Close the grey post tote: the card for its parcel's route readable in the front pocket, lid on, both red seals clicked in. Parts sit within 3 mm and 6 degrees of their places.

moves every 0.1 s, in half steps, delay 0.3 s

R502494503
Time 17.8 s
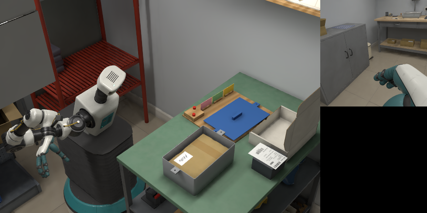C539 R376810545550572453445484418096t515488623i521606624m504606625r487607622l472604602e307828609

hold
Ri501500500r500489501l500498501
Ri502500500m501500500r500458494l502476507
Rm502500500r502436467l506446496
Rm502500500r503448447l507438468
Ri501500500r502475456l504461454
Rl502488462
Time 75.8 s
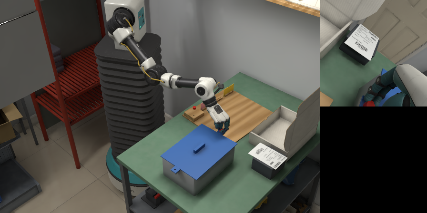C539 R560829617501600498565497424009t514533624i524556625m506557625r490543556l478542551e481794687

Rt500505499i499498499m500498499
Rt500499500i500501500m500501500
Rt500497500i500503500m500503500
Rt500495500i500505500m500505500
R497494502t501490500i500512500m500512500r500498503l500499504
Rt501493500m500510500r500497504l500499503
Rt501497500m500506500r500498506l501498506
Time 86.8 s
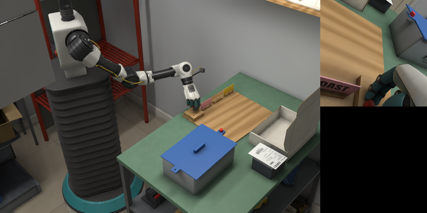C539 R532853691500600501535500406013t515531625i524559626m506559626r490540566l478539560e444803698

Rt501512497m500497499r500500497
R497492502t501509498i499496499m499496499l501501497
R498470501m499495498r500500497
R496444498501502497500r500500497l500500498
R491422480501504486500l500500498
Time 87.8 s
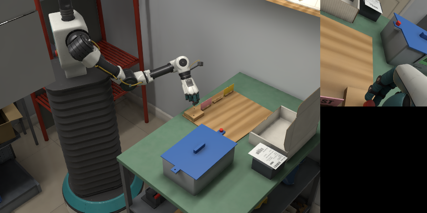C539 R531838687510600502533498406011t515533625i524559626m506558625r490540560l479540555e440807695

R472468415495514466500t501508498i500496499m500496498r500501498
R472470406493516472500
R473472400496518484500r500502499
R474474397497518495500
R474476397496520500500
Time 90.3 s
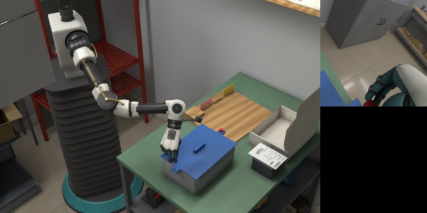C539 R501819558500600500466500406010t515533624i523558625m506558625r490543556l478542551e431776609

hold
hold
hold
R495496503
R494496506
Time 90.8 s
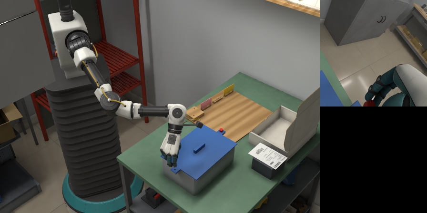C539 R501821557500600500467500406010t515533624i523558625m506558625r490543556l478542551e432777610

R496496505
hold
hold
hold
R498504505498500497500t500513496i499494498m500493497
R501514506t501519494i499491497m500491496
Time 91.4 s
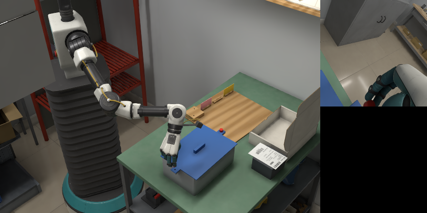C539 R501821557500600500467500406010t515533624i523558625m506558625r490543556l478542551e432777609

R498518505498500497500t501519493m500491495
R498516505t501520493m500490495
R498514504i498491497
R498514504
R497516502
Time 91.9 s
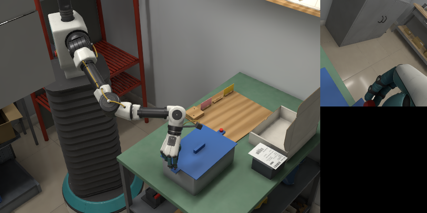C539 R501825558502600499467500406009t515534624i524558625m506558625r490543556l478542551e431779610

R497514502
R498512504
R497510502
R497514502
R497518502
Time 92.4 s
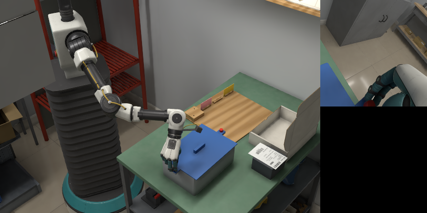C539 R502830558502600499467500406009t514534624i524558625m506558625r490543556l478542551e432781612

hold
hold
R499510503
R498502504
R498496504
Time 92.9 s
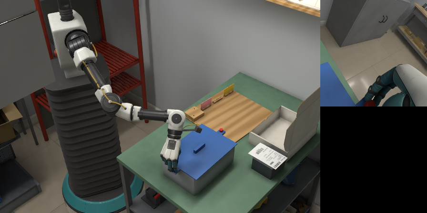C539 R501830558502600498467499406009t514534624i524557625m506558625r490543556l478542551e433782613

R498490504t503520493m499489495
R498488504
hold
hold
Rt502510497i499496498m500494497
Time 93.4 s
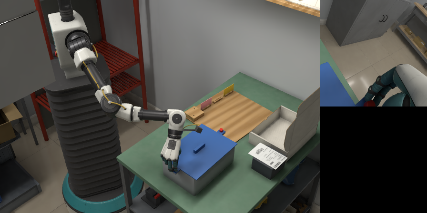C539 R502830558502600499467500406009t514534624i524557625m506558625r490543556l478542551e432782612

Rt500499500i500499500m501500500
R497490502t500498500i500502500m500502500
Rt500496500i500504500m500504500
Rt500491500i500512500m499511500r500499502l500499501
Rt501486500i500516500m500516500r500500504l501498505
Rt501489500m500512500r500499504l501499504
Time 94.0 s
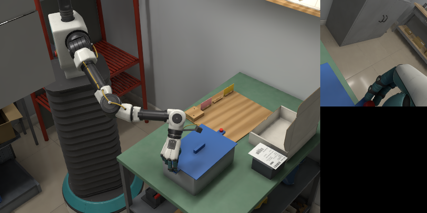C539 R502829557502600499467499406013t514531625i524559625m506560625r490543556l478542551e432781611

Rt501494500r500497504l501498504
Rt500499500r500497504l500499504
Rr500499504
R498482504r500500504l500501503
R499456507r500500502l501500502
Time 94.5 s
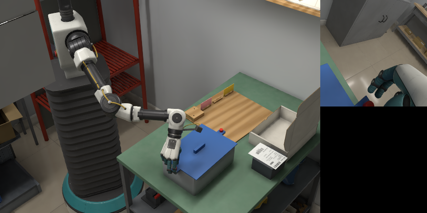C539 R502829557502600499467500406042t515518625i524575625m506575625r490541561l479539555e432781611

R505434518495500491500r500500502
R513428536489500481500
R524434558485500474500
R536440576484500472500
R545448587484500472500
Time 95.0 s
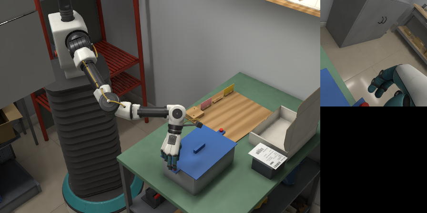C539 R503820560506600496467498406042t515518625i524575625m506575625r490540566l479539559e427774605

R549456592484500472500
R549466587483500473500
R545476580482500471500
R535486565486500476500
R527496551492500486500
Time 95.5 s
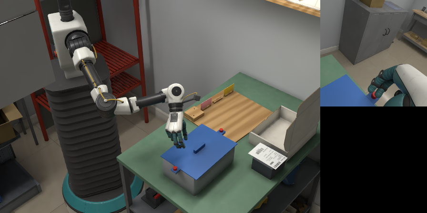C539 R515806579531593481466493406042t515518625i524575625m506575625r490540566l479539560e431784612

R517500534496500493500
R508500518
hold
hold
hold
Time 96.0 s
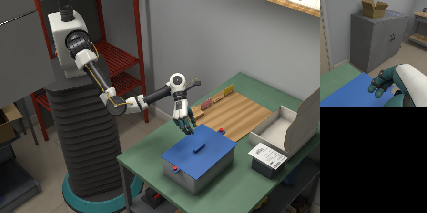C539 R523804593544586473464489407042t515518625i524575625m506575625r490540566l479539560e436794625

hold
hold
hold
hold
hold
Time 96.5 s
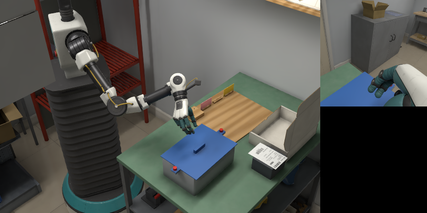C539 R523804593544586473464490407042t515518625i524575625m506575625r490540566l479539560e436794625

R498496501
hold
hold
hold
hold
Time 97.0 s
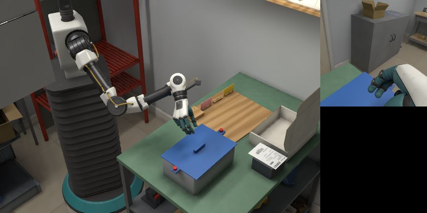C539 R523804593544586473464489407042t515518625i524575625m506575625r490540566l479539560e436794625

done
